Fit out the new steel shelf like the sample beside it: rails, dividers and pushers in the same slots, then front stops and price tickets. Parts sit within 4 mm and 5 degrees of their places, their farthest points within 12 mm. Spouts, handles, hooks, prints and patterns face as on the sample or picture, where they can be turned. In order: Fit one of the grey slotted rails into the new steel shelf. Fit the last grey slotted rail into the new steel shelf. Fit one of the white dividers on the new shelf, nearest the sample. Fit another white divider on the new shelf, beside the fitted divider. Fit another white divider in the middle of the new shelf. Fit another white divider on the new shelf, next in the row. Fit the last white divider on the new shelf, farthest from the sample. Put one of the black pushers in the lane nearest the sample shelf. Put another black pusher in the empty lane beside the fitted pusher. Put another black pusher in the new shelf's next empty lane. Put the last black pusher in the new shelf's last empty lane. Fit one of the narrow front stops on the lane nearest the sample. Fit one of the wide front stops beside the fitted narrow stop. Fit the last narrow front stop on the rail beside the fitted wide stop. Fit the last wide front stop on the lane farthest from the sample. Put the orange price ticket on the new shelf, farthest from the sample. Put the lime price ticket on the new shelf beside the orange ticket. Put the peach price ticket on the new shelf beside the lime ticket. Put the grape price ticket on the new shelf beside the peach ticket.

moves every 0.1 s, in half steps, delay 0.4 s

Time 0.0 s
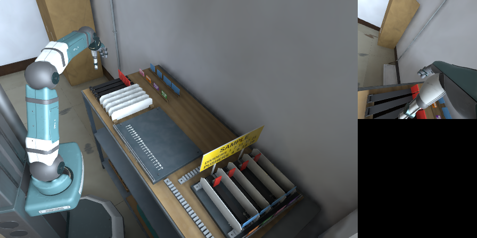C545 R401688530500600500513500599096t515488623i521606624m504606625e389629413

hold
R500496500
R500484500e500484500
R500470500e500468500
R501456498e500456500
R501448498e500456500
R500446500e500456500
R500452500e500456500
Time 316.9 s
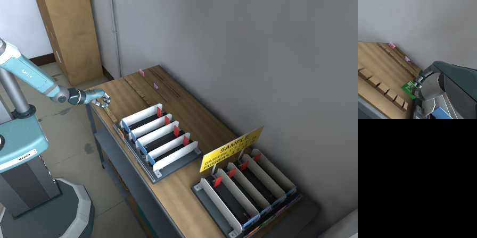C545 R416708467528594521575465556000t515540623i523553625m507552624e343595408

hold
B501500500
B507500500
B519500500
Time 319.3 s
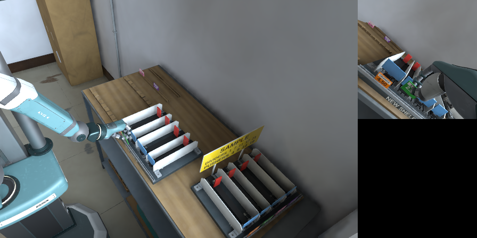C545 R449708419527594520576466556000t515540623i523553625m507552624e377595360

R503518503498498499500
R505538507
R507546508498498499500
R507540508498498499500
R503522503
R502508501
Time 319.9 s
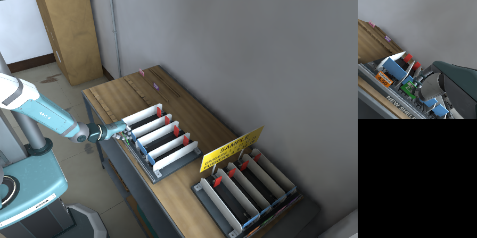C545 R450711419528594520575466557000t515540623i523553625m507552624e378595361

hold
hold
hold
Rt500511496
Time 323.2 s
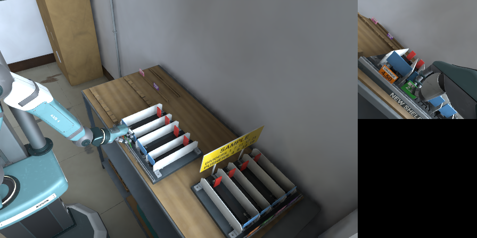C545 R451717420529594519574466558000t515541623i523553625m507553625e385599367

R497506497
R498502499
hold
hold
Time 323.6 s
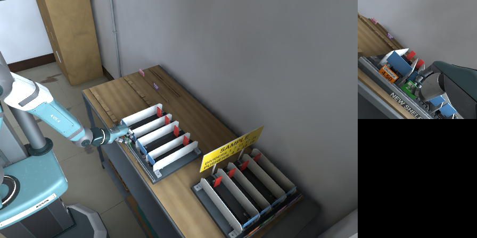C545 R451717420529594520574465557000t515541623i523553625m507553625e385599367

Rt501510497m499492497
hold
hold
hold
R500502500499500502500
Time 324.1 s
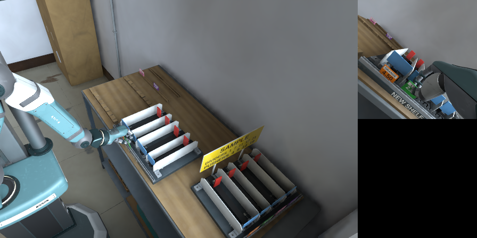C545 R451718420529593521575464556000t515541623i523553625m507553625e386599367

R500504500499500504500
R500506500
R502508501
R502508501500500500500
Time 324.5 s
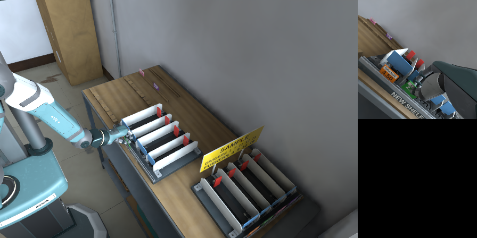C545 R451718420529593521575464556000t515540624i523553625m506552625e386599367

R502508501501500498500
R502510501506500492500
R500514500510500485500
R500518500509498482500
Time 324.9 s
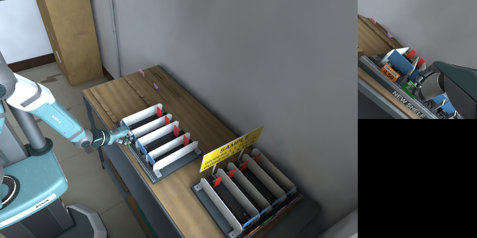C545 R451719420527594520575466556000t515540624i523553625m506552625e387600368

R499520502508498484500
R499514502506498489500
hold
R503508500
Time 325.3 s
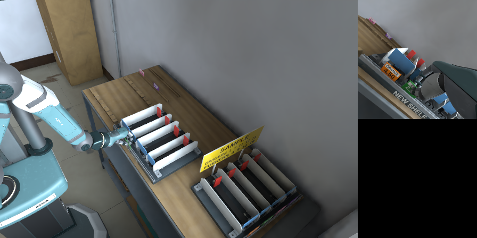C545 R451721420532592524573460555000t515540624i523553625m506552625e390602370

hold
hold
R502494501495500506500
R502480501489500514500t501509497m499491495
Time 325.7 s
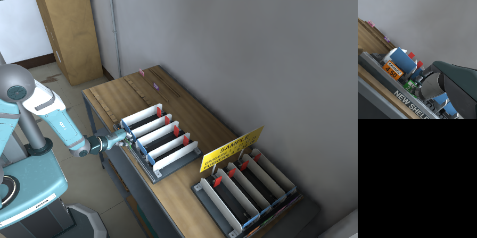C545 R451722421539588528569452554000t515541623i523554625m506553626e394605373

R502470501488500518500
R500466500489500517500
R500476500492500509500
hold
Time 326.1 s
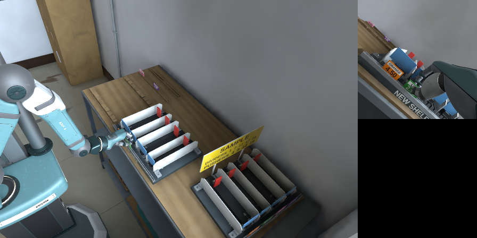C545 R452722421537589526571455555000t515541623i523554625m506553626e391603371

hold
hold
R498500499
hold
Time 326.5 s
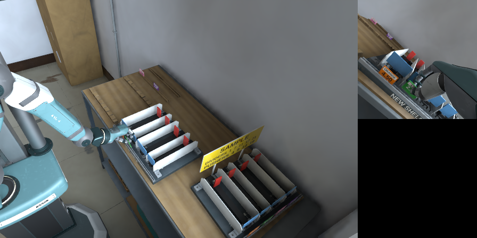C545 R451717421528594520574466558000t515540624i523553625m506552625e385599367

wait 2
R496502499494494495500
R493504497488490493500
R493502497491492495500
hold
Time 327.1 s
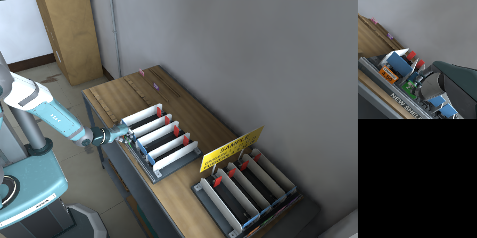C545 R451717421528594520574466558000t515540624i523553625m506552625e385599367

R500500500
hold
hold
hold
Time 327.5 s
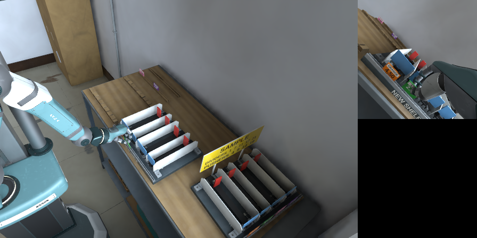C545 R450717420530594516570467563000t515540624i523553625m506552625e385599367

hold
R500502500500498497500
R500506500501498496500
R500508500
R500508500
R502508501
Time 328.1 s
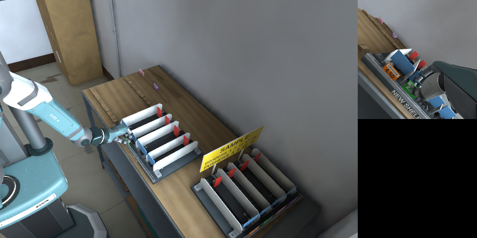C545 R450717420531594516570467563000t515540624i523553625m506552625e385599367

R502508501501500498500
R502510501508502493500
R503514500514504489500
R504520501519504487500
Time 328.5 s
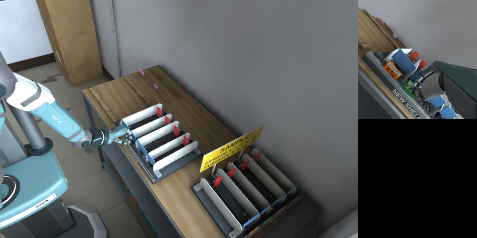C545 R450719420532593516569465563000t515540624i523553625m506552625e386600368

R504522501517504488500
R502516501511502493500
R500508500
hold
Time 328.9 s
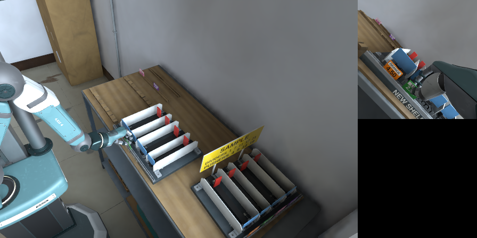C545 R451721421539589523568455559000t515540624i523553625m506552625e392603372

hold
R502506501500500500500
hold
hold
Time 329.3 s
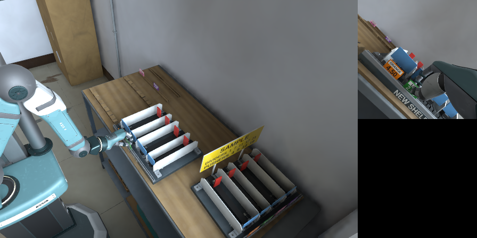C545 R452722421542587527567451556000t515541623i523554625m506553625e395606374

Rt500504499i500497499m500496498
R500504500t500501500i500499500m500499500
R499502502t500498500i500502500m500502500
R499496502t500496500i500504500m500504500
R496474499499500502500t500494500i500505499m500507499
R494446495497500503500t501493501i500505500
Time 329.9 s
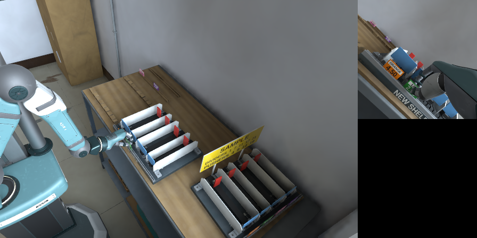C545 R452722421542587527567450556000t515541623i524554625m506553626e395606374

R495416496492500509500t501496501
R506404502487500516500m500501500
R535428526490500512500
R568464550494500508500
